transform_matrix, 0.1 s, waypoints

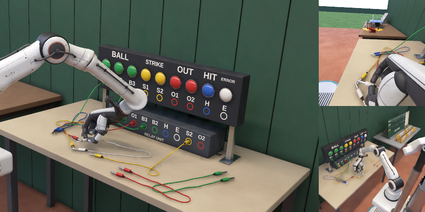R 566 -74 31, -50 15 -86, 29 96 0, 0, tips 24 52 154, 26 81 156, 9 64 89, -14 60 80, -31 59 72. Base. Camera -639 -1308 755, 77 56 -30, 60 -80 7
matrix: -0.818 0.290 -0.497 0.566 0.249 0.957 0.148 -0.074 0.518 -0.003 -0.855 0.031; gripper: 0.000; thumb: 0.024 0.052 0.154; index: 0.026 0.081 0.156; middle: 0.009 0.064 0.089; ring: -0.014 0.060 0.080; little: -0.031 0.059 0.072
base: 0.000 0.000 0.000

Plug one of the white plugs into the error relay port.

matrix: -0.636 0.358 -0.684 0.520 0.445 0.894 0.054 -0.097 0.631 -0.270 -0.728 0.056; thumb: 0.025 0.062 0.150; index: 0.028 0.071 0.150; ring: -0.015 0.060 0.079; little: -0.030 0.059 0.072
